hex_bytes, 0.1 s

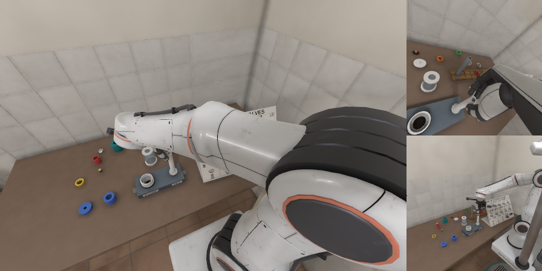R -146 549 435, 2 100 -1, 36 0 93, 24, tips 21 44 177, 34 89 178, 9 90 178, -14 57 93, -30 56 84. Base. Camera 737, 0 71 70, 100 0 0

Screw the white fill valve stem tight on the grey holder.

7FA7FF8038037FB635E5E8018178018017F18018007E7801800800800800800800800800800
